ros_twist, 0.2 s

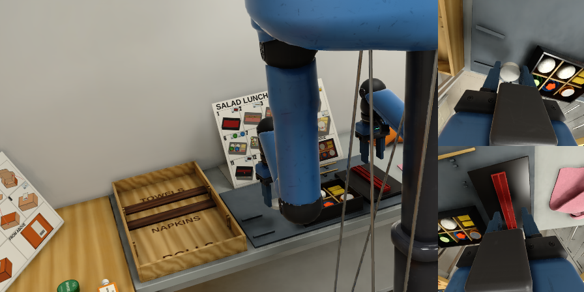R 429 -201 951, 0 0 -100, 1 -100 0, 44. L 376 158 933, 0 1 -100, 15 -99 -1, 44. Base. Camera -873 639 1762, 87 -23 -43, -31 -94 -12

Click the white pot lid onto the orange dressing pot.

right_twist: {linear: {x: 0.000, y: 0.000, z: 0.000}, angular: {x: 0.00, y: 0.00, z: 0.00}}
right_gripper: {position: 0.044}
left_twist: {linear: {x: -0.042, y: -0.268, z: 0.003}, angular: {x: -0.02, y: 0.01, z: 0.84}}
left_gripper: {position: 0.034}
cmd_vel: {linear: {x: 0.000, y: 0.000}, angular: {z: 0.00}}
